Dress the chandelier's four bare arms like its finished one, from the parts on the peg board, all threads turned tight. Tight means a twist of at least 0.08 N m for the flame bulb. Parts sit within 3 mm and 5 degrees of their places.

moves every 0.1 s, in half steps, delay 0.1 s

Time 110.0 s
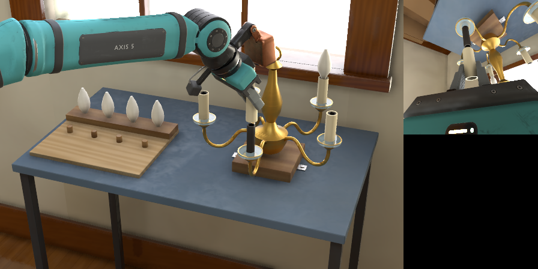C530 R526673576547582532444500583025

R497502501
R497506501
R497510501
R496512499
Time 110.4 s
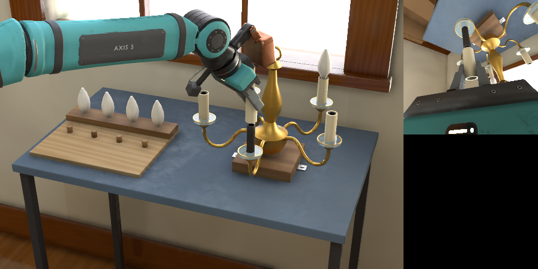C530 R526674576547582532444500583025

R497514498
R497514498
R498514499
R498510499
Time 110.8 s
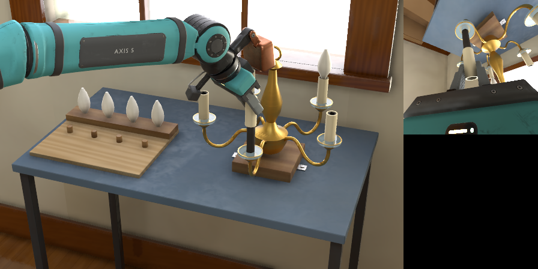C530 R526676576547582532443500583025

hold
hold
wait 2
R498512499
R498526499
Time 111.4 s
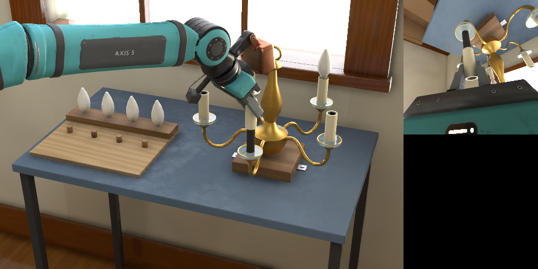C530 R526678576547582532444500583025

R498548499
R496560499
R496562499
R496554499
